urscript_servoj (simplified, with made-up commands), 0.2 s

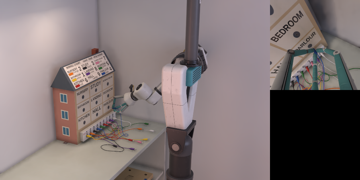R joints 70 77 -119 99 -16 -36 -83, 612 -529 111, 78 -23 -58, -63 -25 -74, 7, tips 0 -10 198, 8 6 199, -8 5 199. Torso joints 523. Base. Camera -472 1439 1011, 41 -85 -33, -90 -43 -1
servoj([1.2284, 1.3517, -2.0754, 1.7314, -0.2851, -0.6354, -1.4570])
rq_move(245)
set_thumb([0.000, -0.010, 0.198])
set_index([0.008, 0.006, 0.199])
set_middle([-0.008, 0.005, 0.199])
set_torso([0.523])
set_base([0.000, 0.000, 0.0000])

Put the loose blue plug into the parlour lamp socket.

servoj([1.2380, 1.3357, -2.0746, 1.7189, -0.2504, -0.6301, -1.4782])
rq_move(240)
set_thumb([0.000, -0.003, 0.195])
set_index([-0.015, -0.003, 0.189])
set_middle([0.016, -0.001, 0.189])
set_base([0.000, 0.000, -0.0001])
